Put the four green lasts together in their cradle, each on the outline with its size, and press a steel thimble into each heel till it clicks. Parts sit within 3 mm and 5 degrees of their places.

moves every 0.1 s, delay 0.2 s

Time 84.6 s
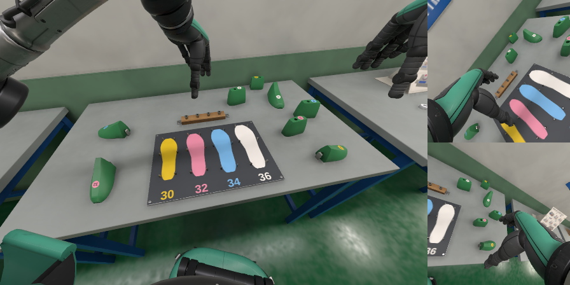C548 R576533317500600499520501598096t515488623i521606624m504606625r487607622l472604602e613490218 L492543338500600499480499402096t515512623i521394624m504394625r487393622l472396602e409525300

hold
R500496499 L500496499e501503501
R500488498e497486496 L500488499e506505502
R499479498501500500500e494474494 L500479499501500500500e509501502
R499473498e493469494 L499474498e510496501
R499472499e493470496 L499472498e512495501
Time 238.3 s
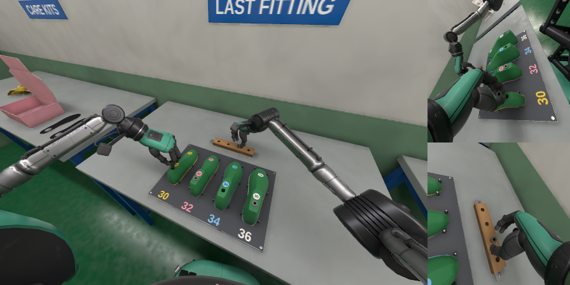C544 R529617369498600498464501593038t515521624i524573626m507573625r490540566l479539560e578578273 L462602329507600502400507507003t515464624i524445625m506445625r490457557l478459551e385566267

L500499498
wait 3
L500501500
L500503500
L501505500
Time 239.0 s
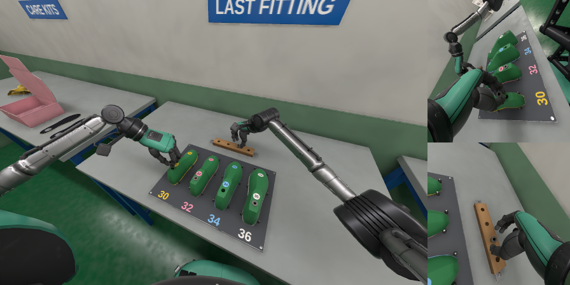C544 R529617369498600498464501593038t515521624i524573626m507573625r490540566l479539560e578579273 L462602329507600502400507507003t515464624i524445625m506445625r490457557l478459551e385565267

L501505500
L500505499
L500506499
L500506499
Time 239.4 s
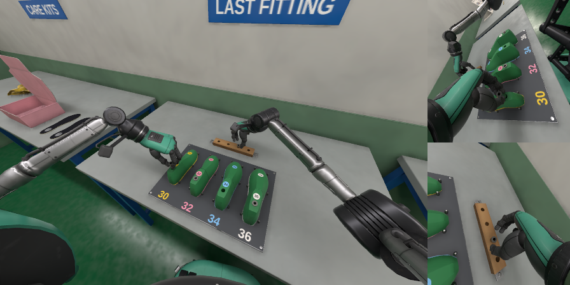C544 R529617369498600498464501593038t515521624i524573626m507573625r490540566l479539560e578579273 L462603329507600502400507507003t515464624i524445625m506445625r490457557l478459551e385566267

L500505500
L500503500
L501502500
hold
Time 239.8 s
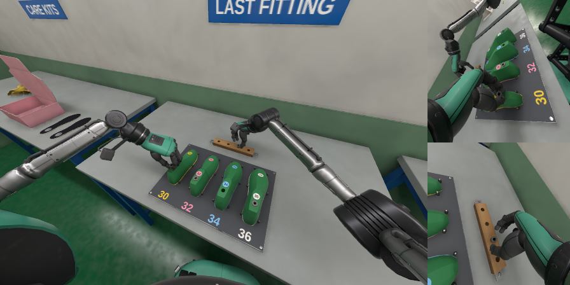C544 R529617369498600498464501593038t515521624i524573626m507573625r490540566l479539560e578579273 L462606329507600502400507507003t515464624i524445625m506445625r490457557l478459551e385567266

L500500500
Li499504499
R500501500t500504500i500495500m500496500 Lt501496499i499502499m500501500
R501502500501500499500 Lt500499500i500501500m500501500
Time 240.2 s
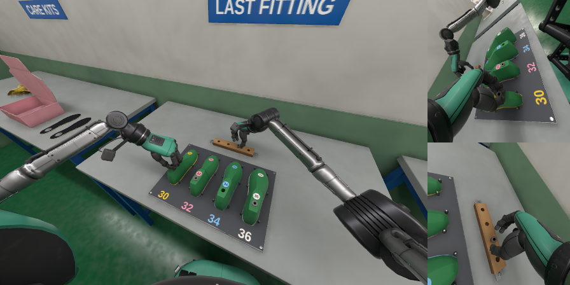C544 R529617369498600498464501593038t515521624i524573626m507573625r490540566l479539560e578579273 L462606329507600502400507507003t515464624i524446625m506445625r490457557l478459551e385567266

R501505500t500504500i500494500m500496500 Lt500501500i500499500m500499500
R501508499501500499500t500503500i500494500m500496500 Lt500502500i500499500m500498500
R501509499t499503500i500494500m500496500 Lt500502500i500498500m500497500
R501507500501500499500t499503500i500494500m500496500 Lt500503500i500497500m500497500
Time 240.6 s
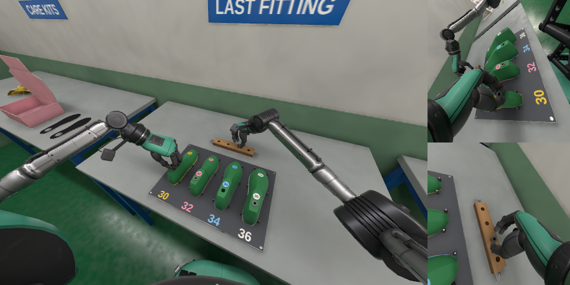C544 R529618369499600499464500593030t516524624i524568626m507569625r490540566l479539560e578579273 L462606329507600502400507507005t515465624i524445625m506445625r490457557l478459551e385567266

R500504500t500504500i500494500m500496500 L500498500t500508500i501490500m500492500r500501502l500501501
Rt500504500i500494499m500496500 L500494500t500512500i500484500m500487500r500501504l501503503
Rt500504500i500494499m500496500 L502490500500500501500t500512500i500484500m500487500r500502506l501502505
R500501500t500504500i500495500m500496500 L507490500499500502500t500507500i499491500r500501504
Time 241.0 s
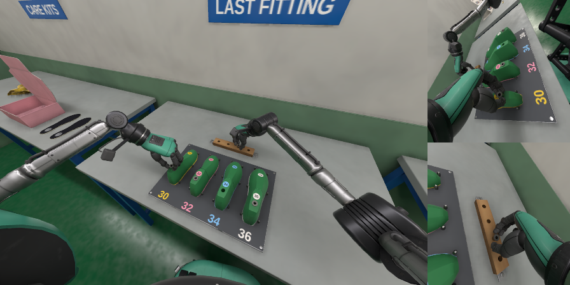C544 R529621369500600500464500593020t515527624i524561626m507564625r490540566l479539560e578580272 L462606329507600502400507507013t515469624i524441625m506440625r490457557l478459551e385567266

Rt500505500i500496500m500496500 L513493500498500503500
Rt500501500i500501500m500495500 L517497501498500504500r500500502l500500502
L516501501498500504500
Rm500495500 L511504501r500500502l500500502
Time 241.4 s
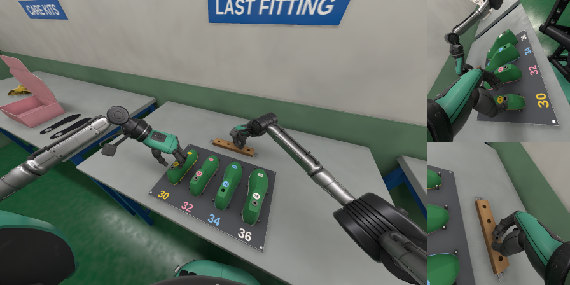C544 R529621369500600500464500593013t514530625i524556626m507559625r490540566l479539560e578580272 L464603329505600501400504507038t515479624i524426625m506427625r490459562l479461556e387567269

Rm500495500 L506506500500500501500r500500502l500500502
Rt500504499i500499500m499500500 L502507500
Rt501508498i499497499m499499498r500500499l500500499 L500507500r500501501
Rt501512497i499495499m499498498r500500497l500500497 L500507500
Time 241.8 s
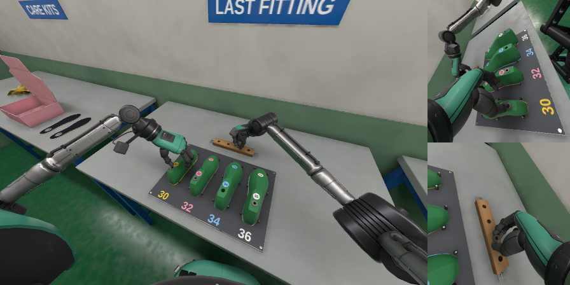C544 R529621369500600500464500593012t515529625i524557625m507554626r490540566l479539560e578580272 L469604329500600499400500507038t515480624i523426625m506427625r490459565l478461559e390570273

Rt501513497i499494498m500496498l501500497 L500508500
Rt501510497i499494498r500500497 L500510500
R500501501t502508498i498492497m500497499r500500497l501501497 L500511500
Rm500497499 Lt501499500
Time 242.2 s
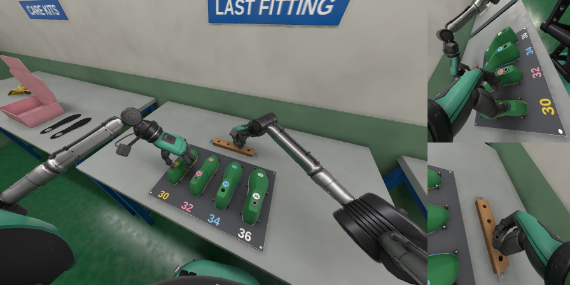C544 R529621369500600500464500593007t515534624i524557625m506554624r490540564l479539558e578580272 L469605329500600500400500507038t514480624i523426625m506427625r490460566l478461559e391571273

Rr500500497l500500498
Rr500500497l500500498 Lt502499501
hold
Rt502508498r500501497l500501498
